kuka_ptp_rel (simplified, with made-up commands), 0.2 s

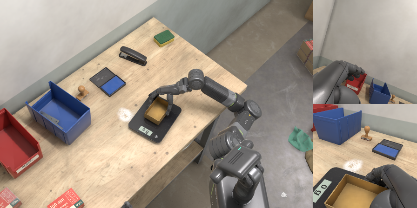R joints 135 135 -100 125 91 -73 31, 276 -492 53, 27 47 -84, 87 -49 1, 71, tips 15 2 125, 21 89 126, 4 88 125, -12 87 121, -27 85 109. L joints 79 33 -8 129 79 -84 85, 359 80 381, 5 -91 -40, -93 10 -35, 96, tips 15 12 123, 21 -106 124, 4 -106 125, -13 -107 122, -28 -104 102. Torso joints 225. Camera 416 430 1494, -8 -55 -83, -100 3 7

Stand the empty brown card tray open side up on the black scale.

R: PTP_REL {A1 -0.08, A2 0.34, A3 -0.62, A4 0.02, A5 -0.29, A6 0.55, A7 -0.34}
R: GRIP(56.8)
